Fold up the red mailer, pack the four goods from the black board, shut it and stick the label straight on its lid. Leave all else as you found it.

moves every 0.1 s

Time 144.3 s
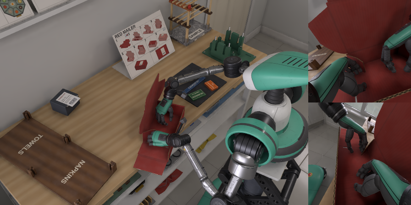C546 R524824536525596490424513436020t515530624i521564625m504566625r487565621l473567610e608763579 L511823505497589545595517474034t516477624i521429625m504428625r487428622l473426609e577807405

L492499466497509493500
Rr499508503 L489499467497508494500
L491499476498506496500
L495499489
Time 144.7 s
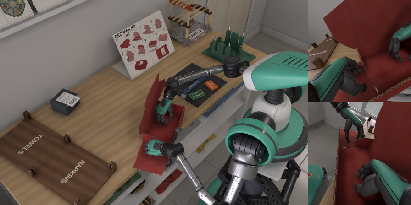C546 R524824536525596490424513436020t515530624i521564625m504565625r487565621l473567610e608763579 L509823492508590542592509463035t515479625i521428625m504428625r487428622l473426609e572797392

hold
Rm500504503
hold
hold
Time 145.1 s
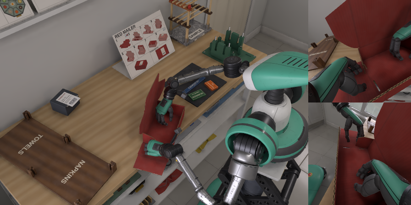C546 R523824536525596490424513436020t515530624i521564625m504565625r487565621l473567610e608763579 L508823491509590542592508462035t515479625i521428625m504428625r487428622l473426609e572797391

L503498478501501501500t500493500i500504500m500505500r500505500l500504500
L509494458501502502500i500510500r500510500l500510500
Rr499509503 L521494453501502503500t500493500i500505500m500505500r500505500l500505500
L531497466501502504500t500494500i500506500m500506500r500505500l500505500
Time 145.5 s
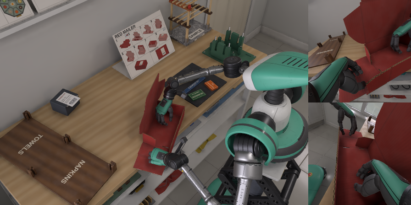C546 R523824536525596490424513436020t515530624i521564625m504565625r487564621l473567610e608763579 L514821476507590543591512460022t515472625i521435625m504434626r487435622l473433609e582789380

L535501494501502504500i500503500m500505500r500503500l500503500
L530502521501502503500t501493498i500505499m500502499
Rr499509503 L507501528t500498500i500502500m500502500
Rm500503503 L484500522
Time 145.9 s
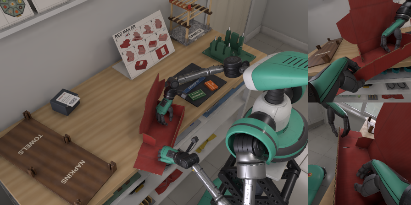C546 R524824537525596490424513436020t515530624i521564625m504565626r487565622l473567610e608763579 L522821482504589544590517459013t515467624i521439625m504438625r487438622l473436609e591790380

L475500521
L478500525500498499500
Rm499503503 L487500528500497499500t501499499
L496500530499496498500
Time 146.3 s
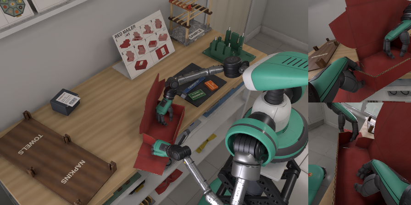C546 R523824536525596490424513436020t515530624i521564625m504564626r488564622l473567610e608763579 L515821492504590544591515461016t511469625i521439626m504437626r487438622l473436609e580797389

Rr499510503 L502501530498497495500
L504502529497498492500t507498500
Rr499511502 L504502525497500491500t512497500m499505498
L504504522497501490500t516496501i500496501m499506497
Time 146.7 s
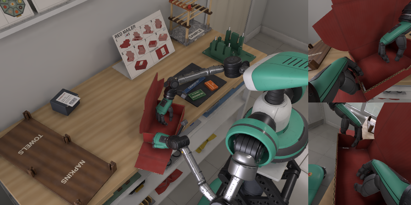C546 R524824537525596491424514436019t515529624i521564625m503562625r487563621l473567610e608763579 L517820501512591540592505461018t499471622i521441625m505435627r487438622l473436609e574803400

Rm500506502 L504505520496501489500t520496501i500495500m499508496
Rm500508503r499512503 L505504520496501489500t524492501i500497500
Rm500509503r499513504 L509505521497501488500t527490501m499506497
Rm500511504 L512505521497501488500t528492501m499502498
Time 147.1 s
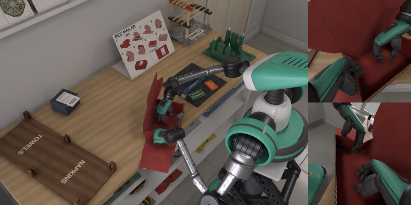C546 R524824538525596491424514437018t515529624i521564625m504560624r487562620l473567610e608762579 L520821507527590533590489458021t494475622i521437625m505440625r487438622l473436609e566804408

Rm500512504r499515505 L511505516498500491500t523489501i500503499m499501499
Rm500513504 L506504509t521485500i500505499m499501500
Rm500514505r500517505 L496502497502497503500t521480499i499507498m499502500
Rm500514505 L488502487504495509500t522479498i499506498
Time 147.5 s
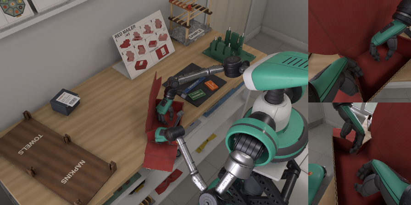C546 R524824538525596491424515437018t515530624i521564625m504561624r488562620l473567610e608762580 L521821508528590533590488457017t496474622i521443624m504440624r487438622l473436609e565804411

Rm500514505r500518505 L487501483505494512500
Rm500514504r499518505 L491501484505494511500t518482498i500501500
Rm500513504 L493501485505495510500t516485498i500499501m500502499
L494500484504496510500t514488499i500498501
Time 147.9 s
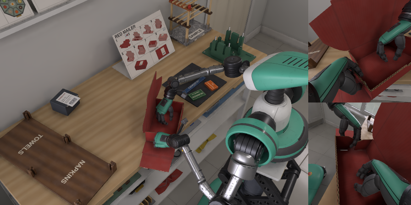C546 R524824538525596491424514437020t515530624i521564625m504565625r488565621l473567610e608762580 L518821501512591541593505463014t504471623i520445624m504438626r487438622l473436609e573803401

Rm500512504 L494497477504501510500t512489499i500498501m500502499
L495494470504507510500t510491499i500498501
Rm500510504 L493492471500512509500t507497499i501494501m500498499r500496500l500496500
L492494476495515507500t503509501i501486501m500491500r500490500l499490500
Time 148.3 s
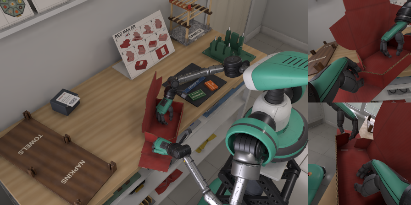C546 R524824538525596491424514437021t515530624i521564625m504566625r488566622l473567610e608762580 L516818490504591542586518452010t515465623i521441625m504439624r487436622l473434609e578795387

Rm500509504 L491495480492516506500t500519502i501482501m500486501l500486500
L492496480491516505500t500517501i500485500m500486500r500490500l500488500
Rm499509504r498514504 L492496480491516505500i500492500m500492500r500492500
L492496481492517506500
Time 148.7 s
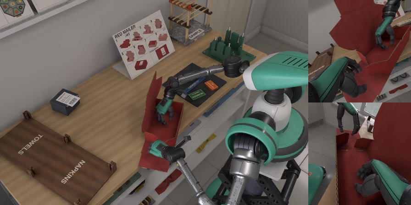C546 R524824538525596491424514437021t515530624i521564625m504566626r488565622l473567610e608762580 L513817481505596529571517431044t515483624i521424625m504424625r487424622l472421609e570780378

Rm499508504 L492495482492517506500
L492495481491516505500
L492496481491516505500
L493496481491517506500
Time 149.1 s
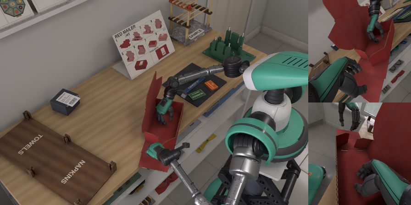C546 R524824537525596491424514437020t515530624i521564625m504565626r487565622l473567610e608762580 L511815473502599516551513415045t515483624i521423625m504424625r487422622l472421609e566769373

L493496481491517506500
Rm500508503r499514503 L493497482492516505500
L492500485500514503500
L491502490508512502500
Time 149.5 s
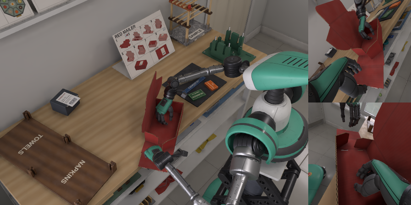C546 R524824537525596491424514437020t515530624i521564625m504565626r487565622l473567610e608762580 L508814466498599512530512405045t515483624i521423625m504424625r487422622l472421609e566767372

L490504492512511502500
L489503493513511502500
Rm500507503 L490504493514511501500
L490504493514511501500
